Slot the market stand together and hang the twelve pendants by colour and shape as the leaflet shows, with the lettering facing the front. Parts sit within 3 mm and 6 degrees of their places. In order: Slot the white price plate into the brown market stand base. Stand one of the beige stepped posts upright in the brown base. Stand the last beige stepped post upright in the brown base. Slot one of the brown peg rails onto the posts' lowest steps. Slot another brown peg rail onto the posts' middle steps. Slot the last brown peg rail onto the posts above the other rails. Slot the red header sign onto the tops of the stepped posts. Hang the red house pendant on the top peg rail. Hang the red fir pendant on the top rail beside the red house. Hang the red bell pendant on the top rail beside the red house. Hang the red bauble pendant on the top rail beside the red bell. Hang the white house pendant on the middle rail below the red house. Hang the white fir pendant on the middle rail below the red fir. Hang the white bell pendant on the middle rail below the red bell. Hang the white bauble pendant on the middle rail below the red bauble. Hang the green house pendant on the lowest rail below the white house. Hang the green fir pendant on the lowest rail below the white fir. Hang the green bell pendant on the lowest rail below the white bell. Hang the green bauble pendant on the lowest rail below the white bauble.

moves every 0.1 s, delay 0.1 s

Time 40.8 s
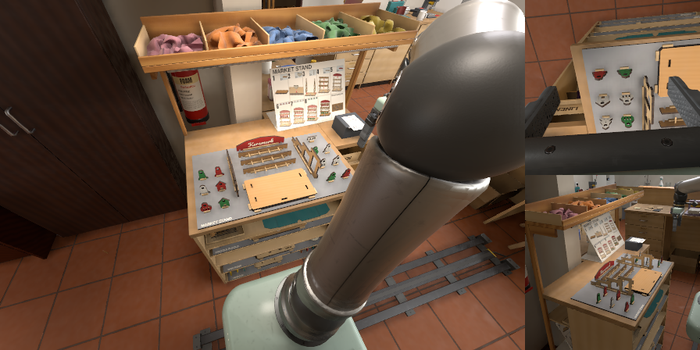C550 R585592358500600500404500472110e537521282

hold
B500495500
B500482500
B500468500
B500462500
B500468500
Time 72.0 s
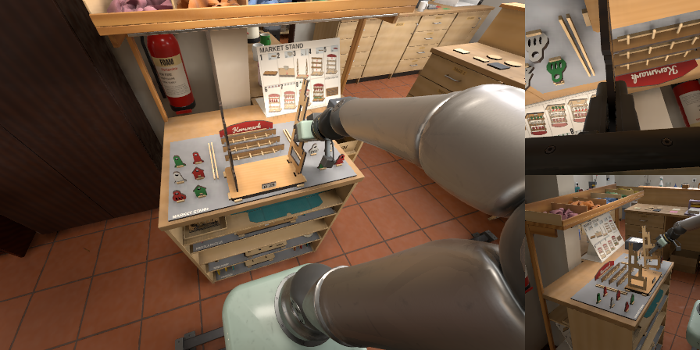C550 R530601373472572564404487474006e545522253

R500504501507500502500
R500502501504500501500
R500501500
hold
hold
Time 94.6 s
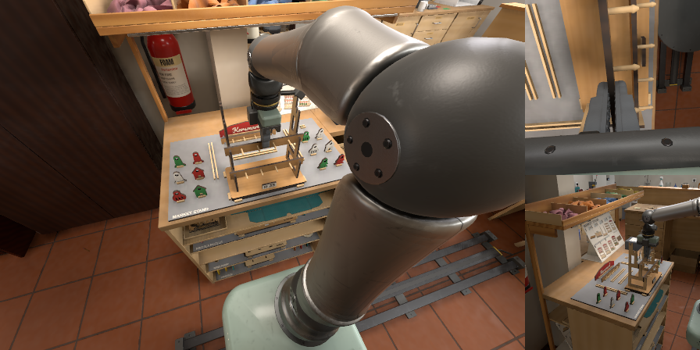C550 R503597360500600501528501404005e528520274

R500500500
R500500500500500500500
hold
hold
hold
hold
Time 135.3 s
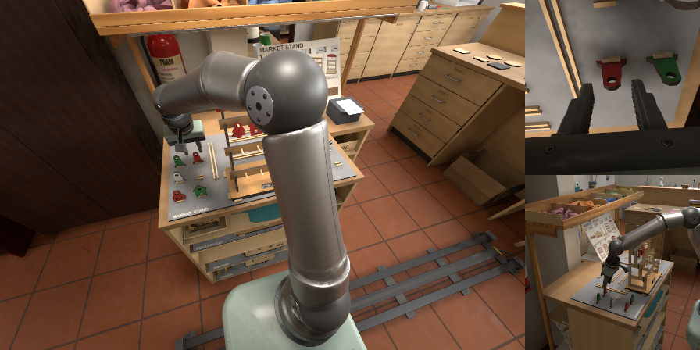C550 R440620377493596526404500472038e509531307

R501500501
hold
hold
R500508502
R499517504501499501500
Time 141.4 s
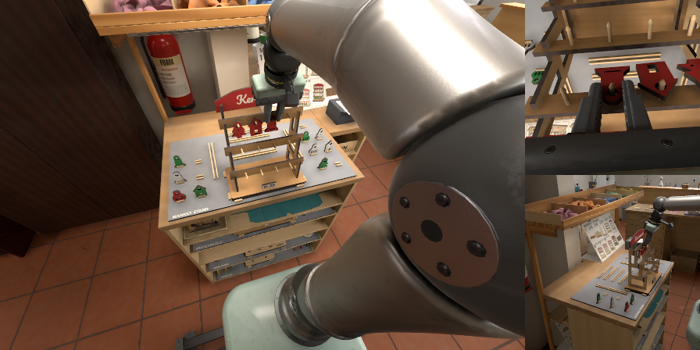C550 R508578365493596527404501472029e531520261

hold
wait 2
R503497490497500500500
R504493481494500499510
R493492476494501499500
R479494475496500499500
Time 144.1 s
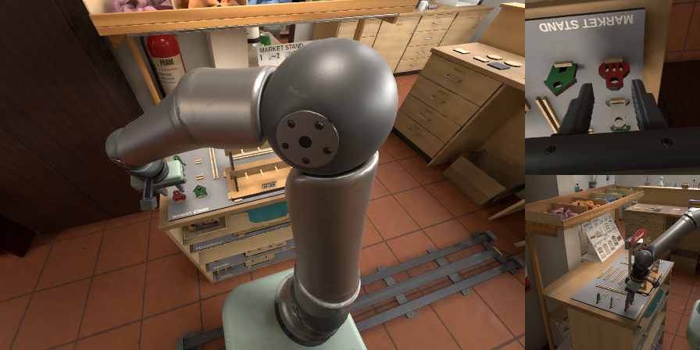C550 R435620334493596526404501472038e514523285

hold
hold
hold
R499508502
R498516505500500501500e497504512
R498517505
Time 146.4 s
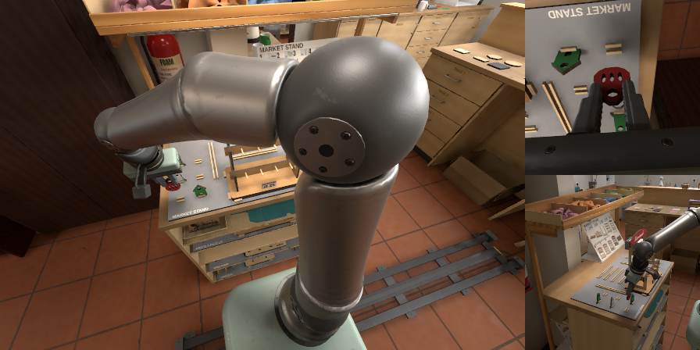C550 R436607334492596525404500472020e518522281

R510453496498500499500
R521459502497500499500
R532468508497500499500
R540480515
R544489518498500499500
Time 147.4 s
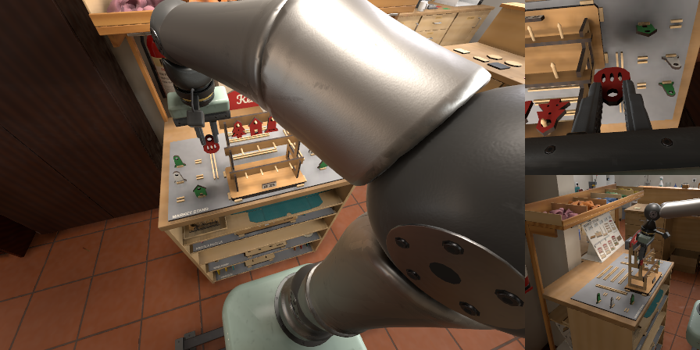C550 R472579345494598518404500471020e528520261

R548499516
R548500515
R548500514501501500500
R548500514
R548500515502500500500
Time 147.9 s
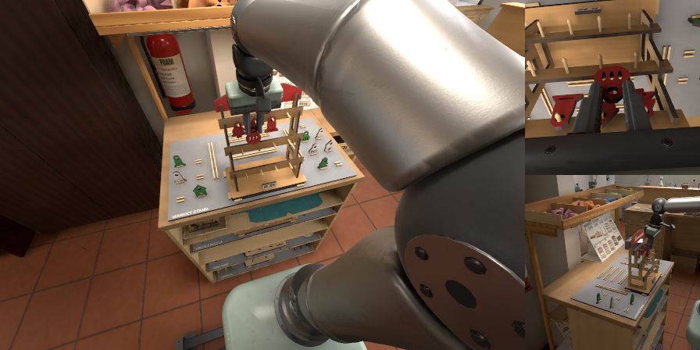C550 R498578353494598518404499472020e530520257

R546500516502500500500
R540500515503500500500
R527500514505500501500
R513500511506500501500
R504500506
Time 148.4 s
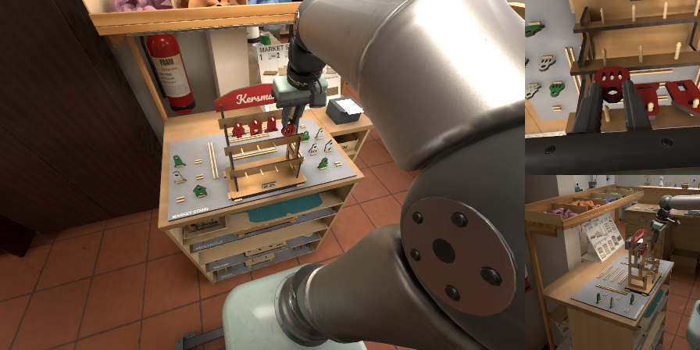C550 R520578362492597523404500471020e531520257

hold
hold
hold
R499498500
R499497500499501500500
hold
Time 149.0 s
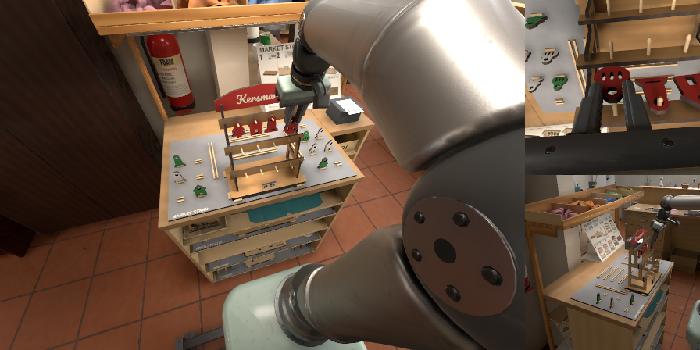C550 R521578363492596526404500472020e531520258

R500500500499500500500
hold
hold
R498499504
R497499509
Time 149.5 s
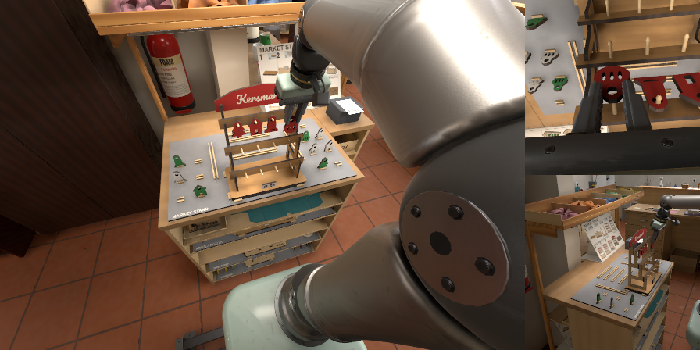C550 R521578363493597525404500472020e531520258

R497500512
R497501510
R498500507
R499500504
hold
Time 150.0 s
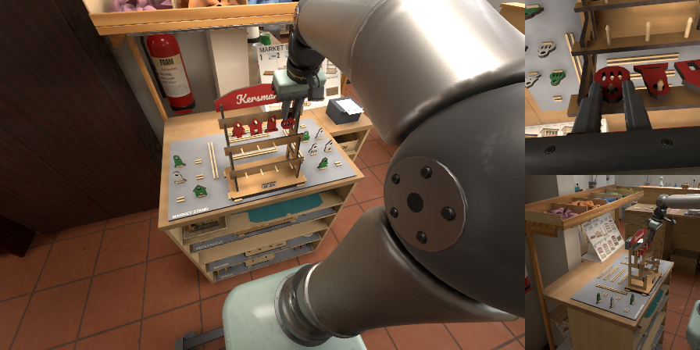C550 R520577368493597525404500472020e531520263

hold
R500500500
hold
R500500500500500500510
R500500500500500500508
hold
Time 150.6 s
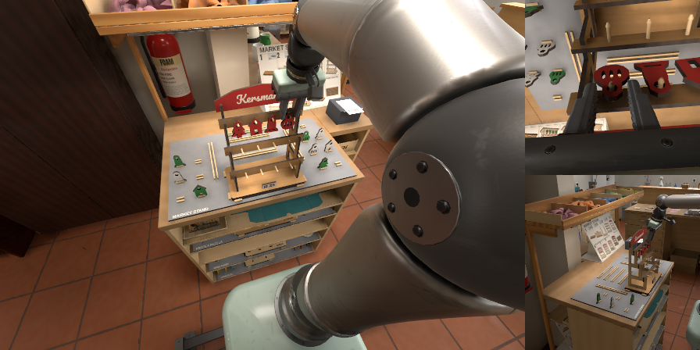C550 R519578368493596525404500472030e531520263

hold
hold
hold
R503496490498500499500
R508493481495500499525
R520493483495500499500
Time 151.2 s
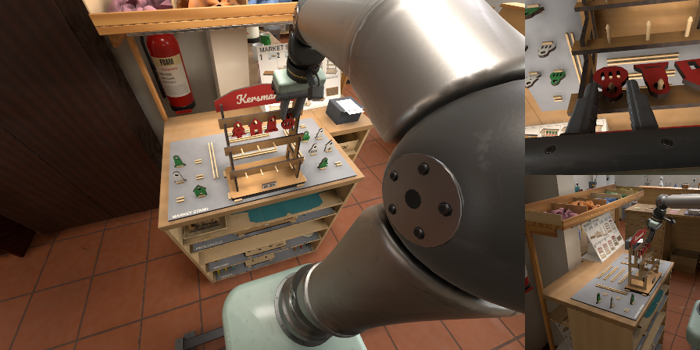C550 R520577367493597524404500472028e531520262

R532496493496500499500
R539502504
R541511514501500500500
R538523519502500500500
R532532520503500500500
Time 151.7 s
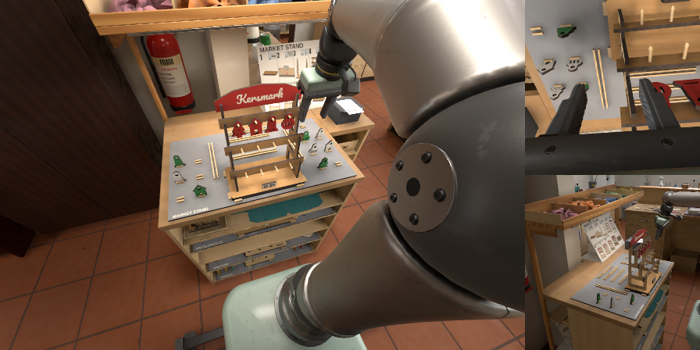C550 R537577365494598519404500472053e532520264

R528535521503500501500
R527536520504500501500
R528536521504500500500
R528536520504500500500
R528536521504500501500
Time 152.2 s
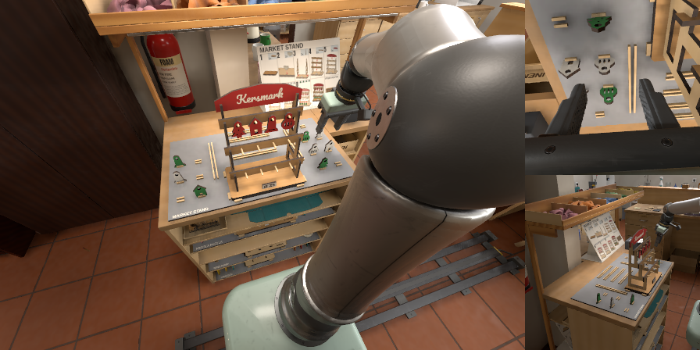C550 R554596377492597525404500472053e533520278

R527535520503500501500
R525535520503500501500
R522533519503500500500
R514526515502501500500
R506518510
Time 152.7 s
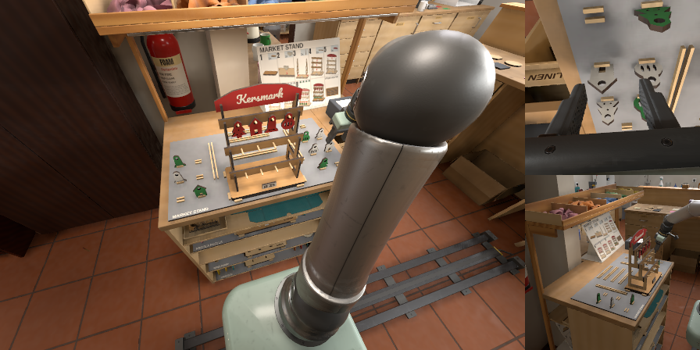C550 R568616388491595530404500471053e537524295

R502509505501500500500
hold
hold
hold
R499509503
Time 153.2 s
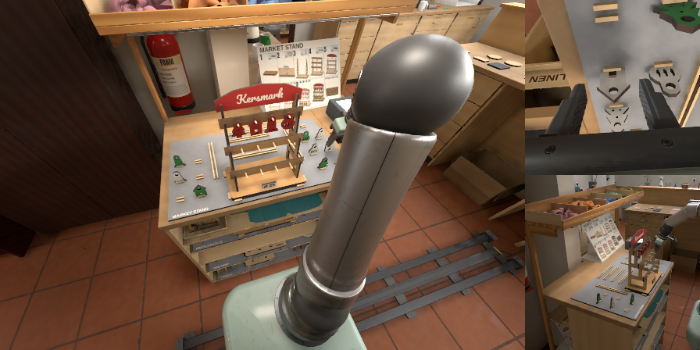C550 R570621391491595531404500472053e539526300

R498518506
R498524508
R498524508
R498521507
R498515505
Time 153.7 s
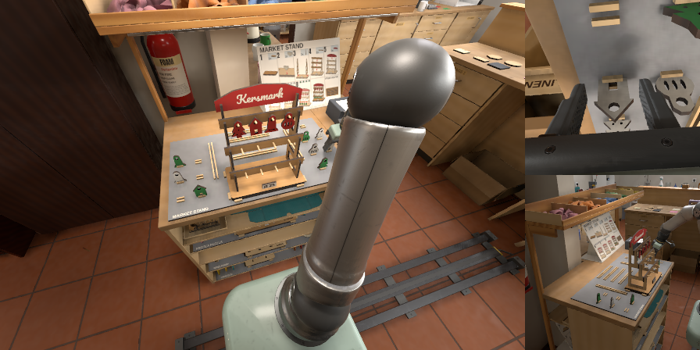C550 R569630394491595531404500472053e540528306

R499508502
hold
R500500500
R500499500500500500460
R500500500500500500460
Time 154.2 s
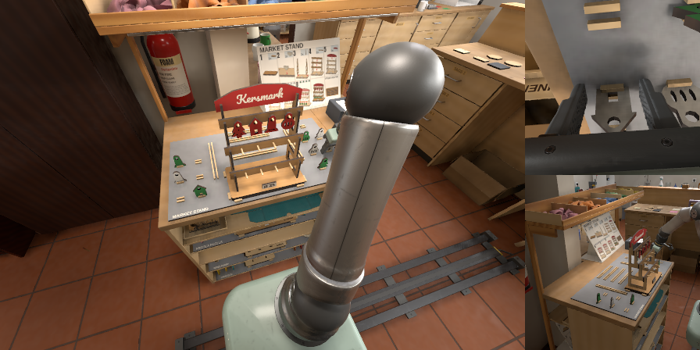C550 R568634395491595531404500472053e541530309

R500500500500500500460
R500500500500500500490
R500500500500500500490
R500500500500500500490
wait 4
R500490499
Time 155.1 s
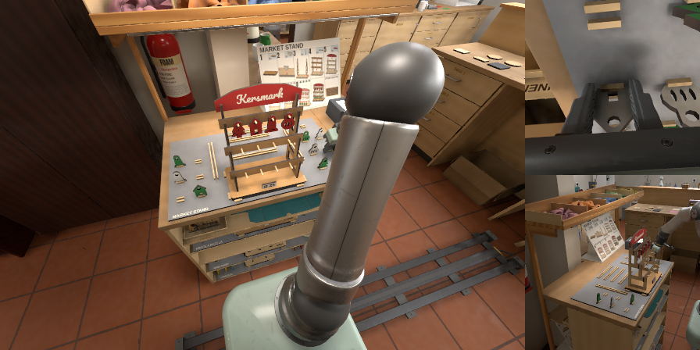C550 R568634395491595531404500472033e541530308

R500478497
R502468490
R503462483
R498463474499500499500
R489468467497500499500
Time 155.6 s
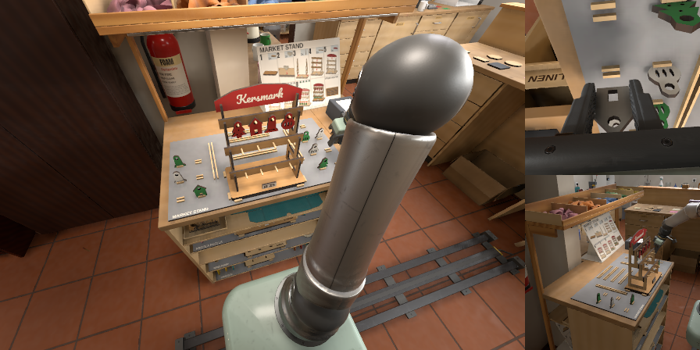C550 R569619389491595531404500472033e539526300

R480475463496500499500
R474481462496500499500
R468486464497500500500
R464490466497500500500
R462492468496499499500
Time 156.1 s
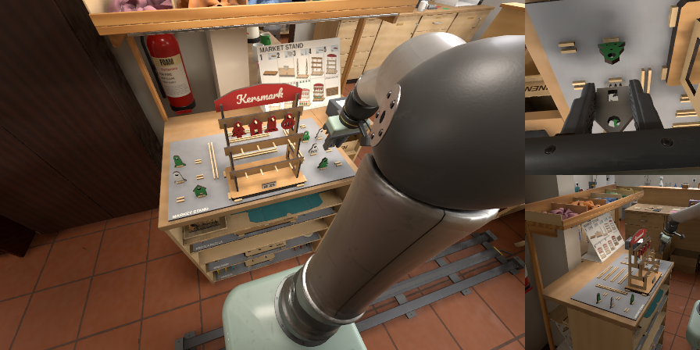C550 R556607369493596526404500472033e533520276

R461492470
R459493473498500500500
R456495475
R454498480e494502476
R453499484
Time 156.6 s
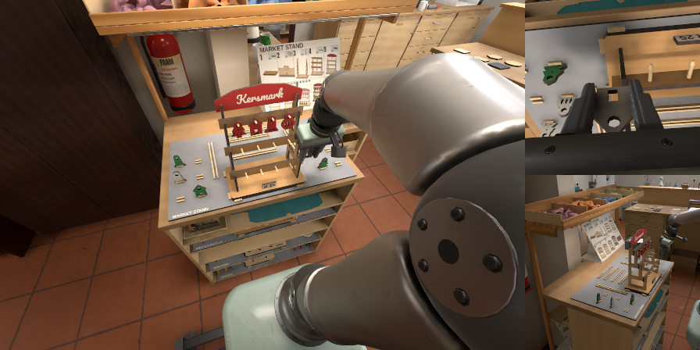C550 R533604354494597523404501472033e531520255

R452500487500500501500
R453500487501500501500
R454500489502500501500
R458500492503499501500
R470500499505499502500
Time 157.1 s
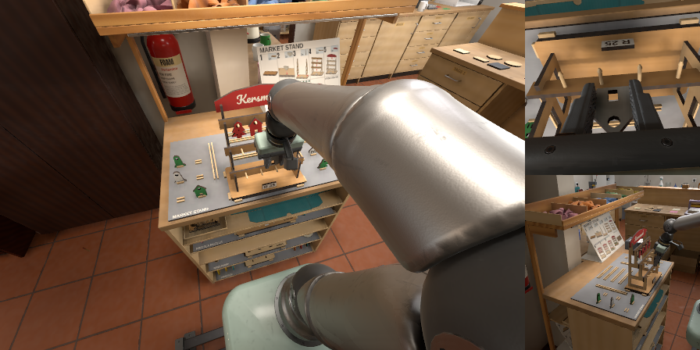C550 R507604347493597525404501472033e530522248

R483500504506500503500
R493500504
hold
hold
hold
R499500506
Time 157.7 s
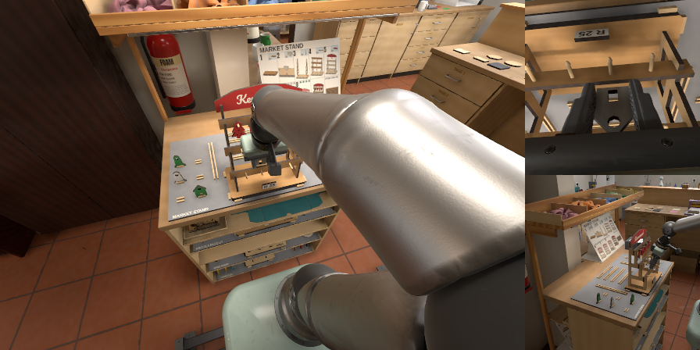C550 R500604348491595531404500472033e530522246

R498500510
R498500512
R498500510
R498500508
R499500504
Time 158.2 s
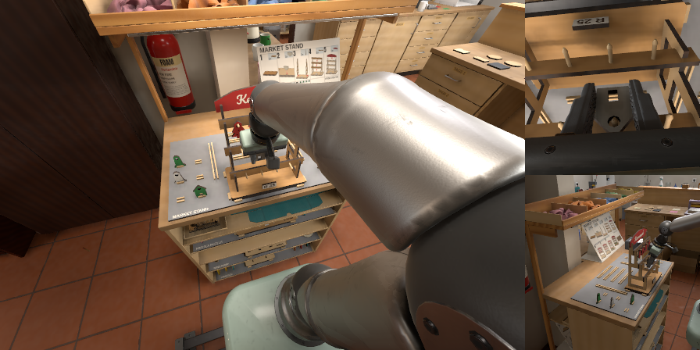C550 R499604352491595531404500472033e529521251

R499500502
hold
R500500500
hold
R500500500500500500513
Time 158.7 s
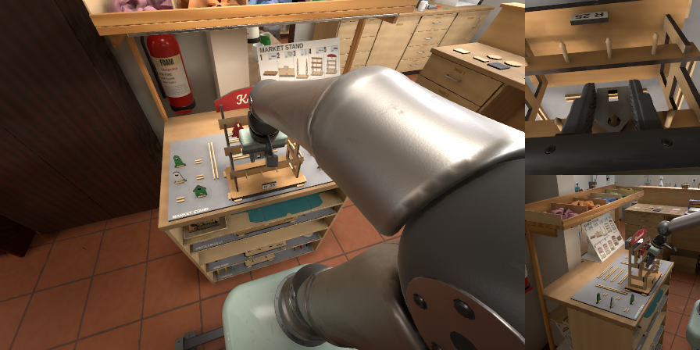C550 R499604354491595531404500472033e529521253

hold
hold
hold
hold
hold
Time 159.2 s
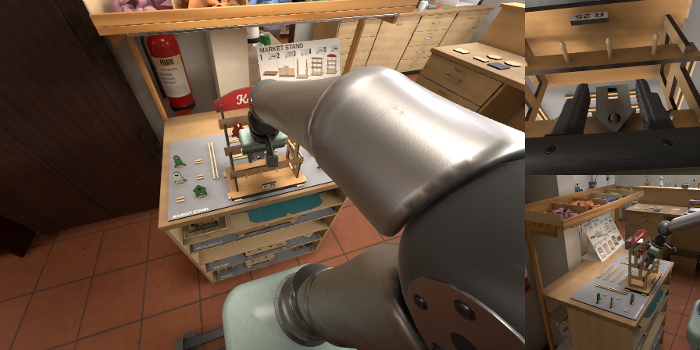C550 R499604354491595531404500472046e529521253

R503496490497500499500
R508493482493499497492
R519492485492499497500
R531495495492500498500
R542497504495501499500
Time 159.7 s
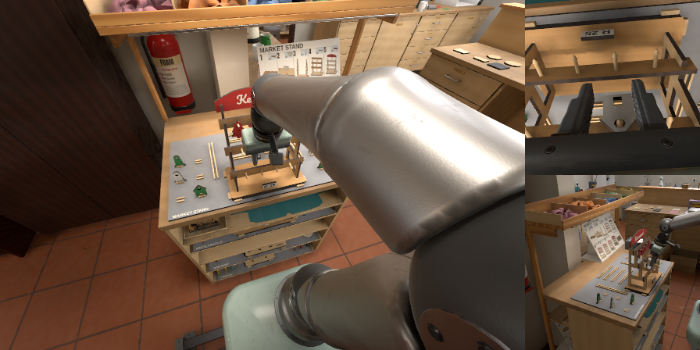C550 R505601348494597522404500471038e530521250

R549499512498500499500
R551501516
R550502517
R549503519
R548506523501500500500
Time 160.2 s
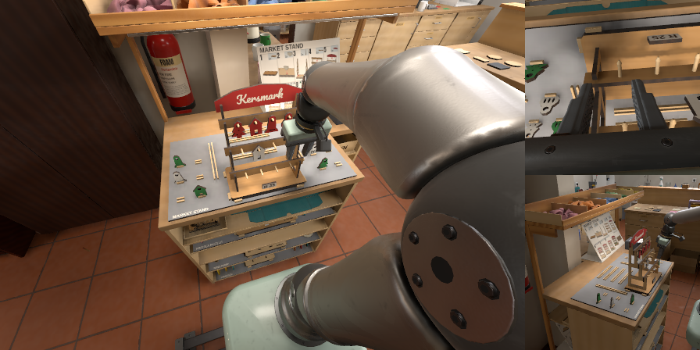C550 R529601354494598519404500471038e530520256

R544510528502500500500
R541512532502501500500
R537514536503501500500
R534515539503500500500
R526514543503500500500
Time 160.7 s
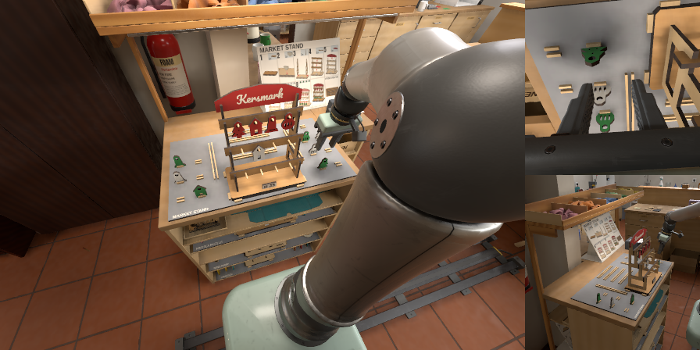C550 R555608373494597522404500472038e534521281

R518512548
R510510551502500501500
R504510553503500501500
R501510552
R499510548502500500500
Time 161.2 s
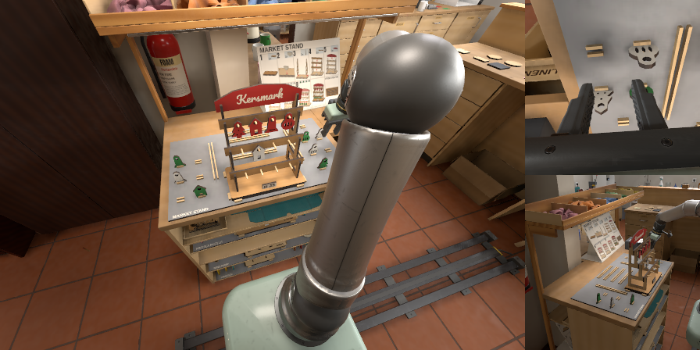C550 R563613397492597525404500471038e537527302

R500512535
R500512521501501500500
R499507510
hold
R499500500
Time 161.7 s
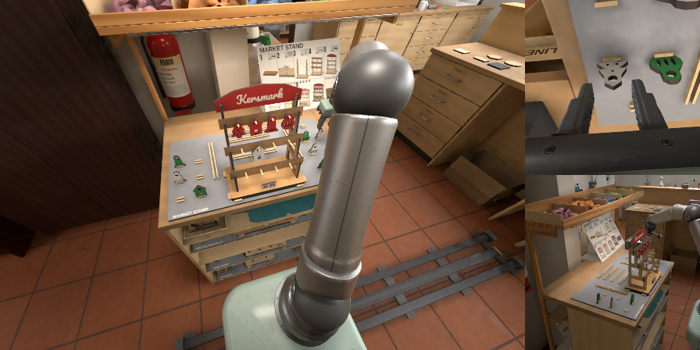C550 R563619413493596526404500472038e539534317

hold
R500502500
R500509502
R499517504
R498518505
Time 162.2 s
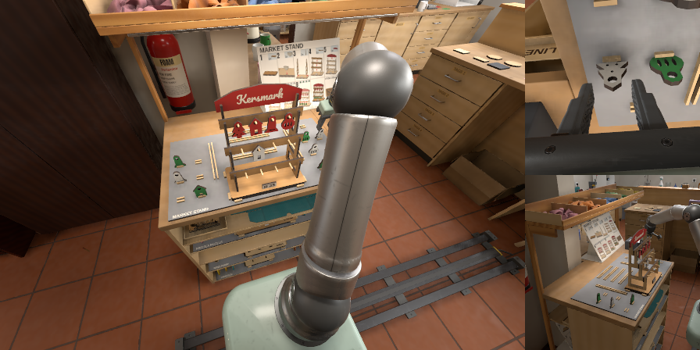C550 R563621414493596526404500472038e539535318

R499515504
R499509502
hold
R500499500
R500499500500500501462
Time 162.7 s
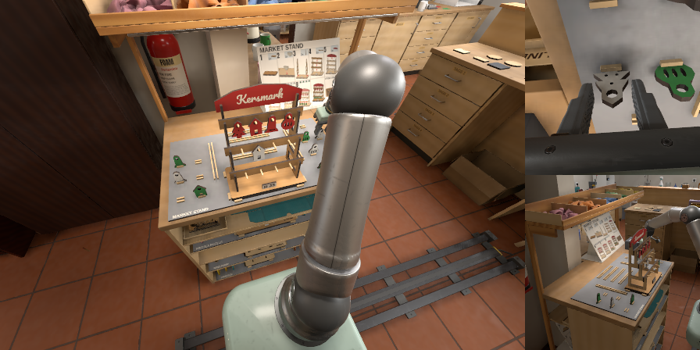C550 R562627415493596526404500472038e540537321

R500500500
hold
hold
hold
hold
R500491499
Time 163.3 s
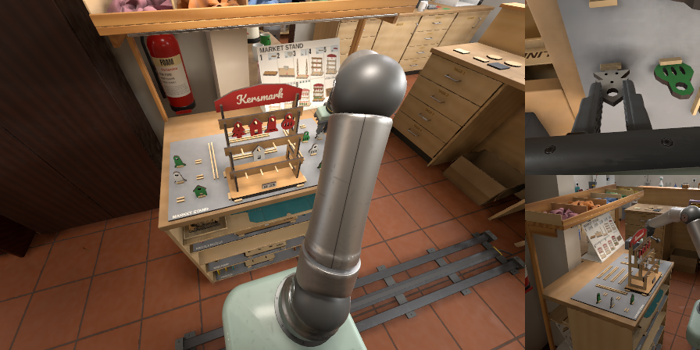C550 R562627415492596526404499472020e540537321

R501478497
R503466489
R504462480
R503465468
R500473459499500499500
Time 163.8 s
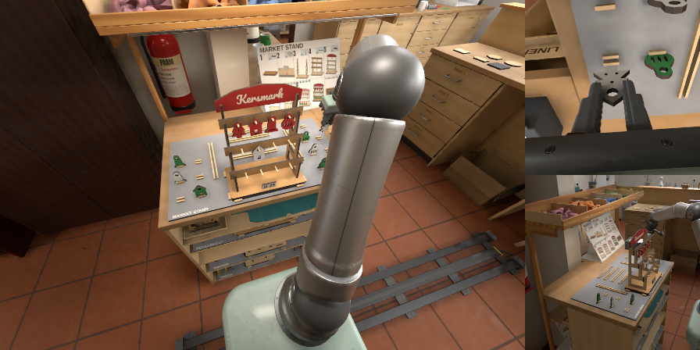C550 R564612409492596527404500472020e539532313

R497482454498499499500
R495488451497499499500
R493490450497500500500
R488489450497500500500
R480490454497500499500
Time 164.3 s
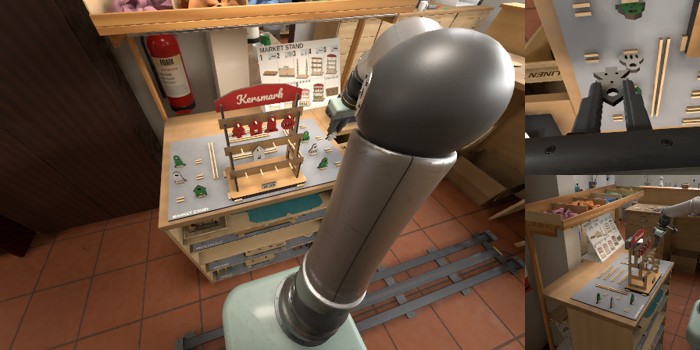C550 R561603383493597524404500472020e535522289

R472490459497500499500
R465491464496500499500
R461492467
R457493471497500500500
R455495474
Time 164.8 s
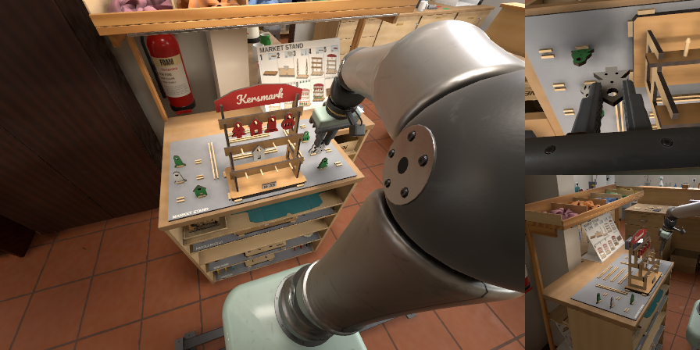C550 R543598361495598519404500472020e532520265

R453498479
R451498483
R451499486
R451500486501499501500
R450500486
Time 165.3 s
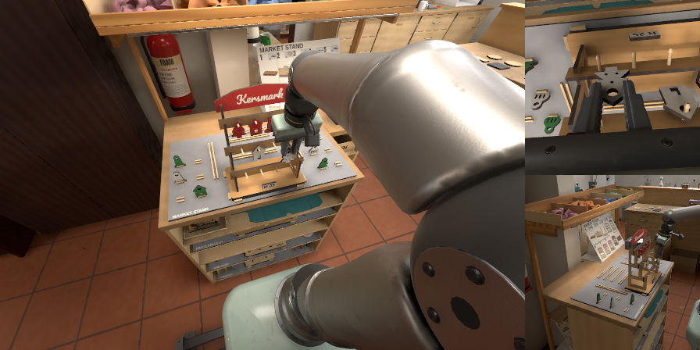C550 R517596351495598518404500472020e530521253

R450500486501500501500e496502493
R452500488502500501500
R457500491503500501500
R469500497504500502500
R482500503505500502500
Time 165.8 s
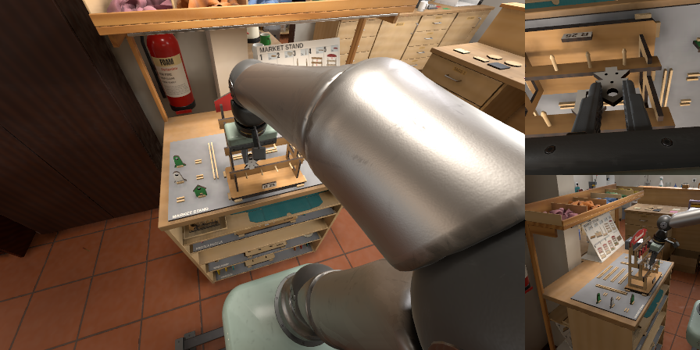C550 R492596345494597523404500472020e529521249

R493500503504500502500
hold
hold
hold
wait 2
R499499505
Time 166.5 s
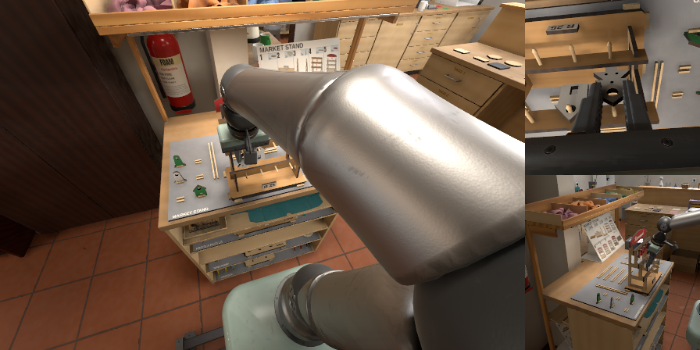C550 R489596345492596527404500472020e529521249

R498499510
R497500512499500501500
R497500511
R498500508
R499501504
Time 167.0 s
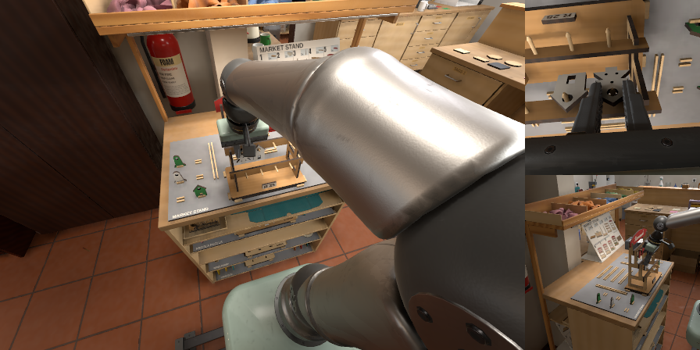C550 R487596350491596526404498472020e529521254

hold
hold
hold
R500500500500500500510
R500500500500500500508
hold
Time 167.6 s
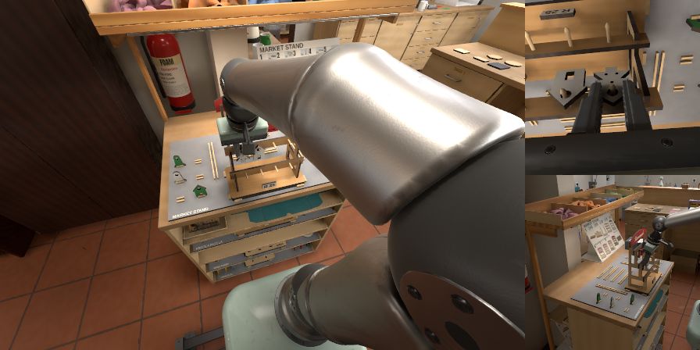C550 R487596351491596526404499472029e528520255

hold
hold
hold
R503496490497500498500
R503493480494500497510
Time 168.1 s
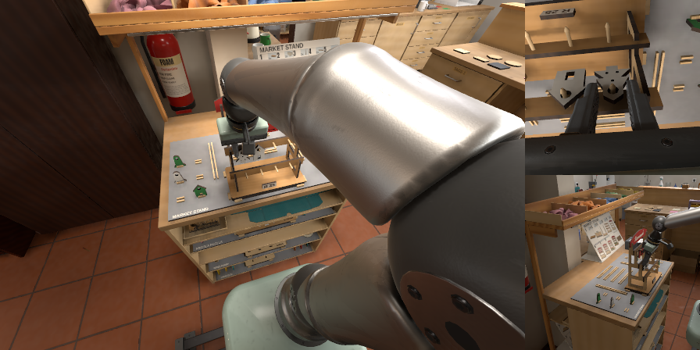C550 R487596351491596526404499472028e528520255

R490492475495500497500
R474495476496500498500
R460501483
R453508492500500500500
R450514501501500501500
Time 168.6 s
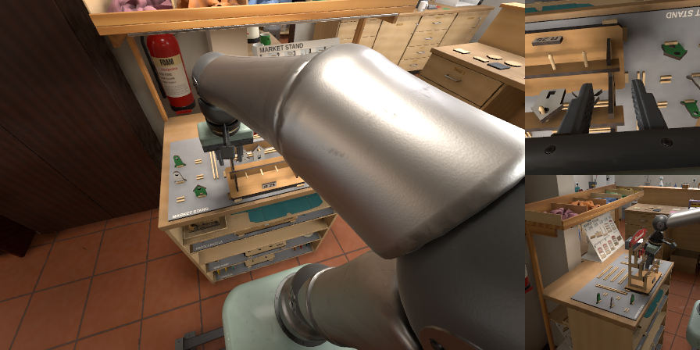C550 R478594340495598519404501472038e528521254

R451518505502499501500
R452521509502500501500
R452521510503500501500
R454523513503500501500
R457524516503500502500
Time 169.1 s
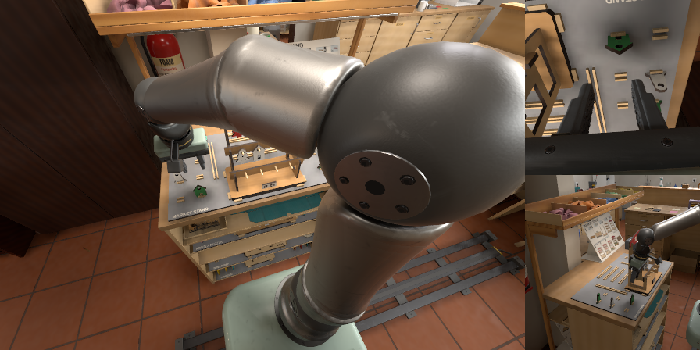C550 R451603343494597522404501472038e522520276

R461526520
R466526520502499501500
R476523517
R487517512502500501500
R495509507
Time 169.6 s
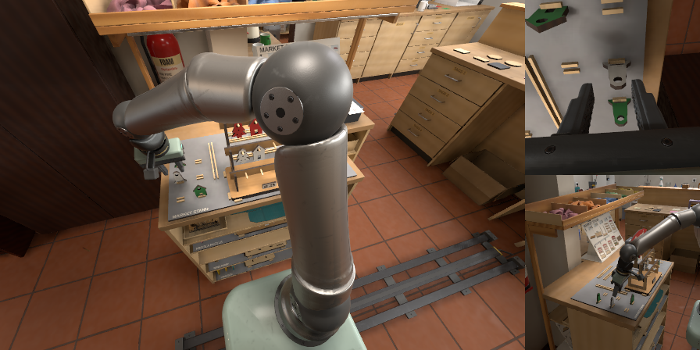C550 R431617352493596525404500471038e511527299

hold
R500500500
hold
R500502500
R500508502
